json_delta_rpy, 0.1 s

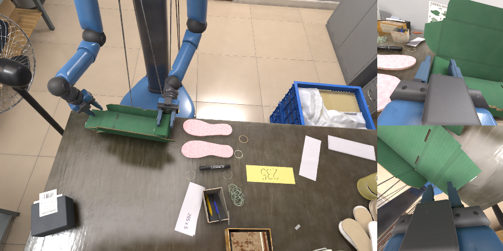R 433 -202 36, -13 32 -94, 65 -69 -32, 36. L 500 133 74, 100 -5 -3, -5 -100 0, 47. Base. Camera 980 226 973, -47 1 -88, -6 100 5

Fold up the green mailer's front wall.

{"right": {"position": {"x": 6.4, "y": 1.3, "z": 2.0}, "rotation": {"roll": 1.3, "pitch": 3.3, "yaw": -7.4}}, "left": {"grip": 0.49}}
